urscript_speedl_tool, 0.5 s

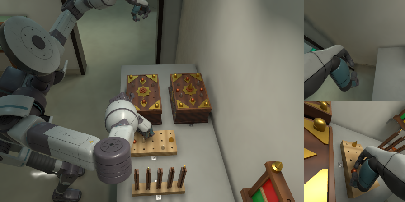R -25 1085 720, 0 100 0, 86 0 -52, 5, tips 24 38 133, 27 74 136, 9 54 82. L -53 755 1364, -1 100 0, -72 -1 -69, 10, tips 24 -37 133, 26 -79 135, 9 -54 93. Base. Camera 1130, 2 74 67, 100 -2 0

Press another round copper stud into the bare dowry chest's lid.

speedl(in_tool([0.016, -0.016, -0.132, 0.00, 0.00, 0.16]), a=5) # right
rq_move(255) # right
set_thumb([0.000, 0.000, 0.000]) # right
set_index([0.000, 0.000, 0.000]) # right
set_middle([0.000, 0.003, -0.005]) # right
speedl(in_tool([0.000, 0.000, 0.000, 0.00, 0.00, 0.00]), a=5) # left
rq_move(233) # left
set_thumb([0.000, 0.000, 0.000]) # left
set_index([0.000, 0.000, 0.000]) # left
set_middle([0.000, 0.000, 0.000]) # left
set_base([0.000, 0.000, 0.000])
